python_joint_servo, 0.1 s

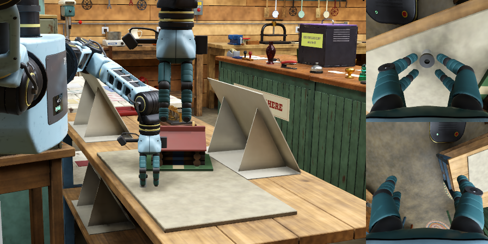R joints -8 132 30 115 -45 86 128, 376 -257 348, 0 0 -100, 0 100 0, 112, tips 19 -66 131, 19 66 131, -19 66 131, -19 -66 131. L joints 71 92 -99 135 -111 70 139, 299 325 36, 0 0 -100, -5 100 0, 35, tips 19 26 131, 19 -26 131, -19 -26 131, -19 25 131. Torso joints 672. Base. Camera 384 -1210 516, 1 98 -20, 100 0 1
right.servo_j([-0.142, 2.309, 0.516, 2.006, -0.786, 1.505, 2.233])
right.gripper.move(0.112)
right.move_thumb(0.019, -0.066, 0.131)
right.move_index(0.019, 0.066, 0.131)
right.move_middle(-0.019, 0.066, 0.131)
right.move_ring(-0.019, -0.066, 0.131)
left.servo_j([1.241, 1.612, -1.734, 2.364, -1.930, 1.225, 2.433])
left.gripper.move(0.035)
left.move_thumb(0.019, 0.026, 0.131)
left.move_index(0.019, -0.026, 0.131)
left.move_middle(-0.019, -0.026, 0.131)
left.move_ring(-0.019, 0.025, 0.131)
torso.move(0.672)
base.move(0.000, 0.000, 0.000)

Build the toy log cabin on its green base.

left.servo_j([1.241, 1.609, -1.734, 2.361, -1.930, 1.224, 2.432])
left.gripper.move(0.014)
left.move_thumb(0.019, 0.015, 0.131)
left.move_index(0.019, -0.015, 0.131)
left.move_middle(-0.019, -0.015, 0.131)
left.move_ring(-0.019, 0.015, 0.131)
